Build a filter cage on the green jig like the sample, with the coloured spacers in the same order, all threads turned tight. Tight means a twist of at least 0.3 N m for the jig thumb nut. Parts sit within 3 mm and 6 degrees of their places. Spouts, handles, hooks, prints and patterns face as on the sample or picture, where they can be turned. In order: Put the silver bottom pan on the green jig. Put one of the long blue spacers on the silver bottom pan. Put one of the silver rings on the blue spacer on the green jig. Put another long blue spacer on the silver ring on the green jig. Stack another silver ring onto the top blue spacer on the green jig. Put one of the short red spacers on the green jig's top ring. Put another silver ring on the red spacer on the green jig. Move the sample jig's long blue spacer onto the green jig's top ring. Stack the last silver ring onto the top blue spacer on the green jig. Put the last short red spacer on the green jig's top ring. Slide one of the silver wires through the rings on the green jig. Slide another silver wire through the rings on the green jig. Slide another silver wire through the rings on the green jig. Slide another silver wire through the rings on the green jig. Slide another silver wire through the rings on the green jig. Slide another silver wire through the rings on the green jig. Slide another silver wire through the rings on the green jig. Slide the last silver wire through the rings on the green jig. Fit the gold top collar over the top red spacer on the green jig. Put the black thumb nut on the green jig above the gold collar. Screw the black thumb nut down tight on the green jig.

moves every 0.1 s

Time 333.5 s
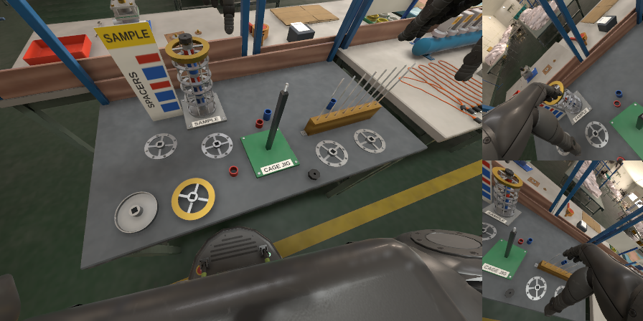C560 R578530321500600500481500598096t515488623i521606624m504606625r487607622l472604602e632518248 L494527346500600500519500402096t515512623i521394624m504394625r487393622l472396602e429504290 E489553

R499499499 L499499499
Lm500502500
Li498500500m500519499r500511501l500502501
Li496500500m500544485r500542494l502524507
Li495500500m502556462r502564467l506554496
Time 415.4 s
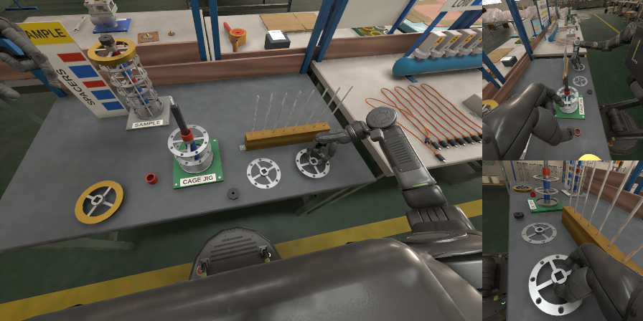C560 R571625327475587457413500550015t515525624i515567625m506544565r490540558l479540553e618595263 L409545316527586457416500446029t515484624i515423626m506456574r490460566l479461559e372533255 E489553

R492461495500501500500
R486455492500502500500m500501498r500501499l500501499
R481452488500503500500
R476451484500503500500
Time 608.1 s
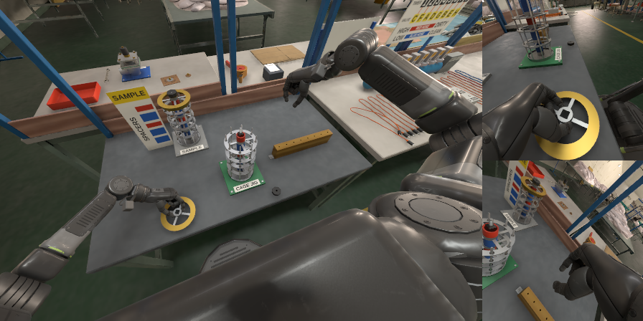C555 R546585377496600504434494575011t515528625i515566626m506543574r490540566l479539559e617557304 L436662303529587460419500441015t515474624i516432625m506456570r490460561l479460555e387600238 E479554

L499497500m500500497r500500497l500500498
L499494500m500500497r500500497l500500498
L499487500
L500480499m500500497r499499498l500499498
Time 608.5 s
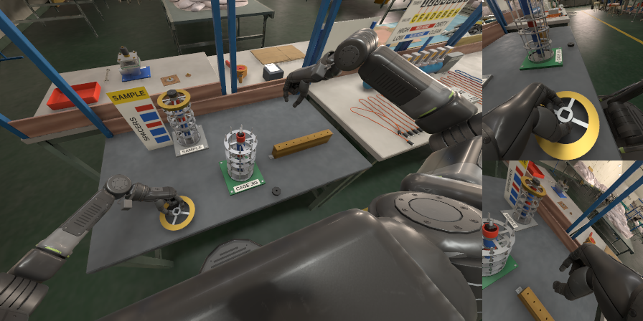C555 R546585377496600504434494575011t515528625i515566626m506543574r490540566l479539559e617557304 L436659303529587460419500441015t515474624i516432625m506456566r491460558l479460553e386600238 E479554

L502471502
L505464505500499499500
L509459511m500499498r500499499l500499499e492487509
L514455516500498500500
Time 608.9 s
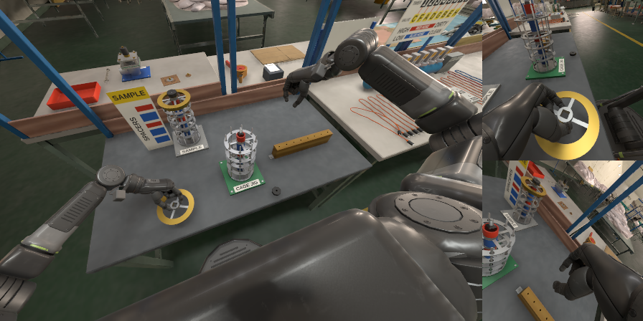C555 R546585377496600504434494575011t515528625i515566626m506543574r490540566l479539559e617557304 L438645306530587460420500440015t515474624i516432625m506456564r490459557l478459552e384596238 E479554

L519453520500497500500
L521451522500496500500r500499499
L521452523500495500500
L520452523500494500500
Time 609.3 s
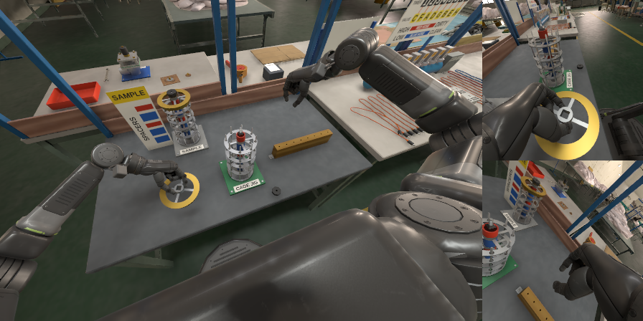C555 R546585377496600504434494575011t515528625i515566626m506543574r490540566l479539559e617557304 L446627315532587462423500436015t515474624i516432625m506455563r490458556l478459551e383591246 E479554

L520453524500492499500
L520454525500489499500
L521454527500486499500
L521455527500484500500
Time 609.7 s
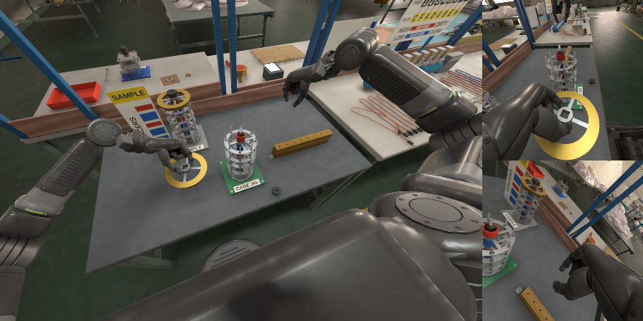C555 R546585377496600504434494575011t515528625i515566626m506543574r490540566l479539559e617557304 L455609325538586467434500425015t515474624i516432625m506455563r490458556l478459551e385586256 E479554

L521456526500484500500
L522456526500484500500e507479525
L525458526500486500500
L529461525501489500500
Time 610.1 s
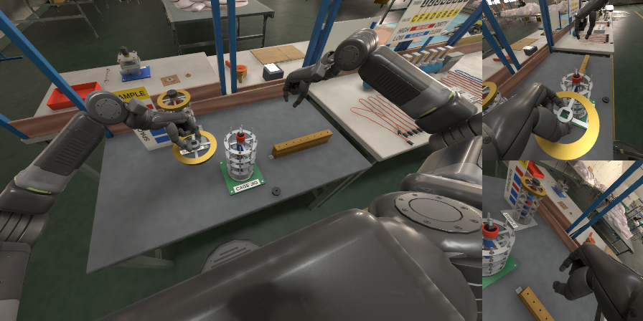C555 R546585377496600504434494575011t515528625i515566626m506543574r490540566l479539559e617557304 L465593337543587475451500413015t515474624i516432625m506455563r490458556l478459551e388579266 E479554

L534467524500493500500
L539469523
L543473522
L544477521
